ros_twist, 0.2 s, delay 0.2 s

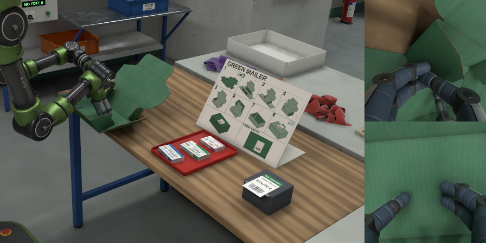R 544 -35 802, 23 -2 -97, -4 -100 2, 40, tips 0 -29 146, 12 28 146, -12 28 147. L 619 83 832, 13 -56 -82, 18 -80 57, 0, tips 0 0 142, 12 -2 145, -12 -1 145. Base. Camera -458 -1594 1748, 61 65 -46, 75 -65 7

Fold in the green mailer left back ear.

right_twist: {linear: {x: 0.001, y: 0.002, z: 0.000}, angular: {x: 0.00, y: 0.00, z: 0.00}}
right_gripper: {position: 0.043}
right_thumb: {thumb_x: 0.000, thumb_y: 0.000, thumb_z: 0.000}
right_index: {index_x: 0.000, index_y: 0.000, index_z: 0.000}
right_middle: {middle_x: 0.000, middle_y: 0.000, middle_z: 0.000}
left_twist: {linear: {x: -0.081, y: 0.194, z: 0.042}, angular: {x: 0.99, y: -0.61, z: -0.50}}
left_gripper: {position: 0.076}
left_thumb: {thumb_x: 0.000, thumb_y: 0.079, thumb_z: -0.007}
left_index: {index_x: 0.000, index_y: -0.061, index_z: -0.005}
left_middle: {middle_x: 0.000, middle_y: -0.072, middle_z: -0.005}
cmd_vel: {linear: {x: 0.000, y: 0.000}, angular: {z: 0.00}}
